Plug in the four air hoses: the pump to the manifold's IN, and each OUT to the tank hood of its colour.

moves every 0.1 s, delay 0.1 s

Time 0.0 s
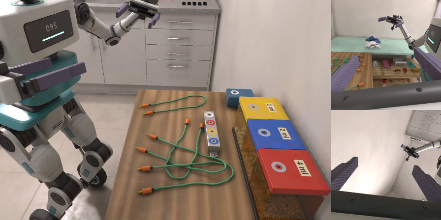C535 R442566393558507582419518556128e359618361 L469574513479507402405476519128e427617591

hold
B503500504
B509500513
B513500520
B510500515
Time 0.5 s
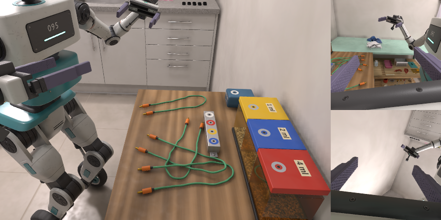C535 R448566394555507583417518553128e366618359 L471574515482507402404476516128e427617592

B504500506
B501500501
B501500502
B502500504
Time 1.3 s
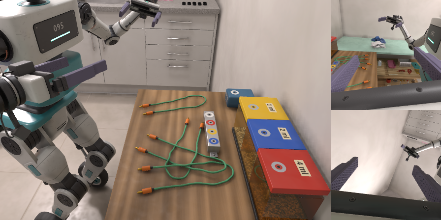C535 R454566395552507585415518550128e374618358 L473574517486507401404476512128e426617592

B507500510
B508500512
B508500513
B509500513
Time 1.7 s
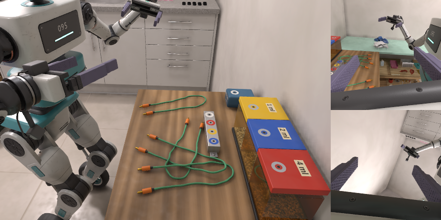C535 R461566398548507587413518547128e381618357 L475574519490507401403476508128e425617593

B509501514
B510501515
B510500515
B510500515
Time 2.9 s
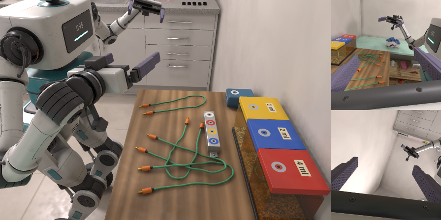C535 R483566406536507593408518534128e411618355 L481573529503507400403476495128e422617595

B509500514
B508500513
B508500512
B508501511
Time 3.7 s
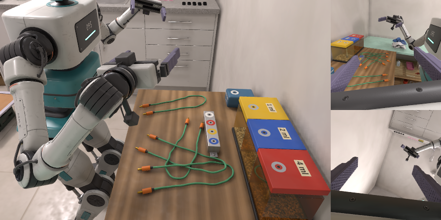C535 R494566412530507595406518528128e426618356 L484573534510507401404476489128e420617596

B503500505
B502500504
B502500502
hold
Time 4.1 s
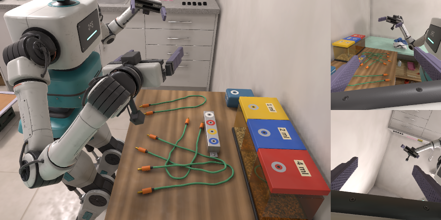C535 R496566413528507596405518527128e429618356 L484573535511507401404476487128e420617596

hold
hold
hold
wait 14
R511507500494500504460
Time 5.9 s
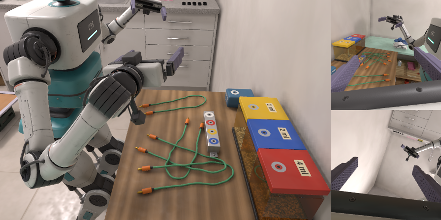C535 R496566413528507596405518527128e429618356 L484574535511507401404476487128e420617596

R523516500488500508460
R531528500485501510460
R535538500485502510500
R534545500487502509500
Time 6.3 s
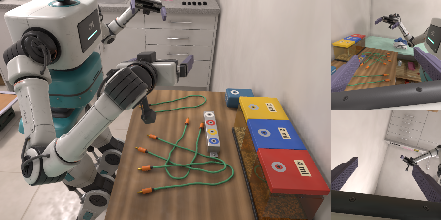C535 R507575413526527593404511524128e436609352 L484574535511507401404476487128e420617596

R532550500488502508500
R529552502489502507500
R526553503490503506500
R524554503491503505460
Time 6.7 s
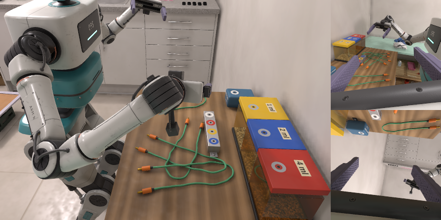C535 R520597414524545586403504525102e442608355 L484574535511507401404476487128e420617596

R522554504491502505460e510509512
R518552505493501504463e508511513
R515548507495501502500
R512542508
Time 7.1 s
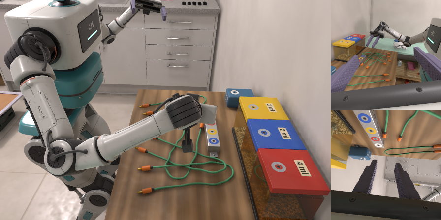C535 R529621416522556580404500527036e445613360 L484574535511507401404476487128e420617596

R509534508
R506526507
R504519506
R502510504
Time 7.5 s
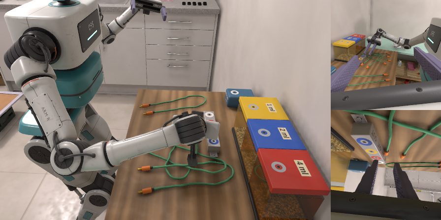C535 R533635419523557579404500527036e445617363 L484574535511507401404476487128e420617596

hold
hold
R500500499
R500502500500500501479
R500509507
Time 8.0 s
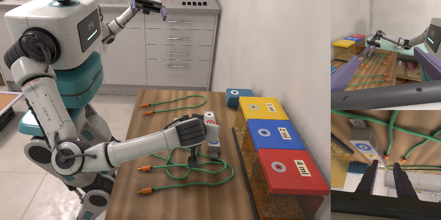C535 R533636420523557579404500528036e445617364 L484574535511507401404476487128e420617596

R500517513
R501521513
R502520511
R501519510
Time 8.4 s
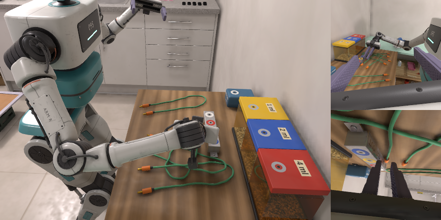C535 R533644424522558579404500527015e445620367 L484573535511507401404476487128e420617596

R501511505
hold
hold
R501501500500501500485
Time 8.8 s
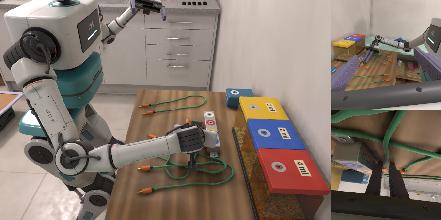C535 R534647426522557579404500527015e445621368 L484573535511507401404476487128e420617596

hold
hold
hold
hold
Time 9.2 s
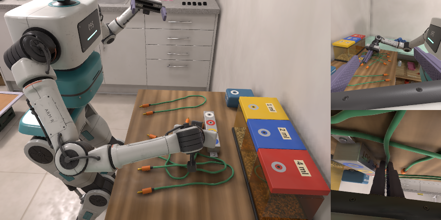C535 R534647426523557579404500528005e444621367 L484574535511507401404476487128e420617596

hold
R496496495
R491492490
R487493484
R485498481500499500500
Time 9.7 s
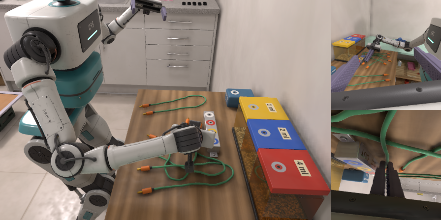C535 R530645422523558578404500528005e441620364 L484574535511507401404476487128e420617596

R487503483e487502494
R491506489500500500531
R496505495
R499501498
